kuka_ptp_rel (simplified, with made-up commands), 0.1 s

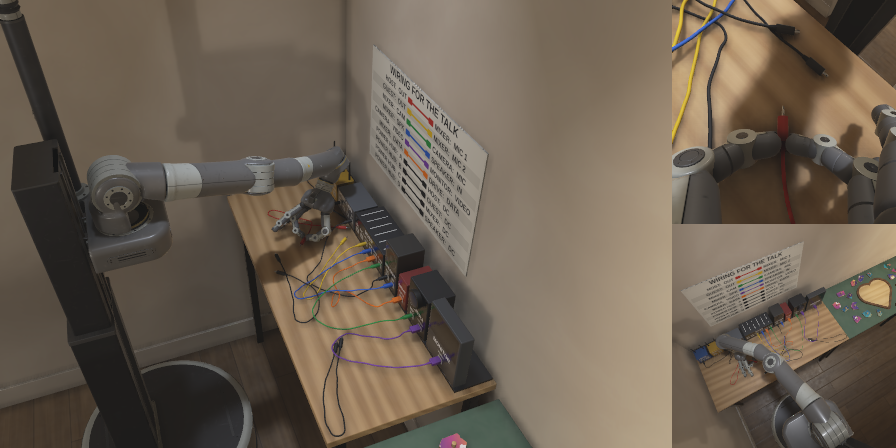R joints -4 104 69 35 154 -137 135, 589 154 23, -53 -38 -76, -69 72 12, 4, tips 0 -15 159, 30 99 175, 0 12 161, -30 110 168. Torso joints 923. Base. Camera 155 -1349 1382, 26 72 -64, 94 -35 -1

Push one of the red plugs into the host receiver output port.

PTP_REL {A1 2.73, A2 -1.18, A3 1.24, A4 5.75, A5 -2.93, A6 3.34, A7 0.30}
GRIP(0.0)
SET_thumb({thumb_x 0.0, thumb_y -2.0, thumb_z 1.8})
SET_index({index_x 0.0, index_y -1.9, index_z 0.9})
SET_middle({middle_x 0.0, middle_y 4.5, middle_z 4.4})
SET_ring({ring_x 0.0, ring_y -2.4, ring_z 1.6})
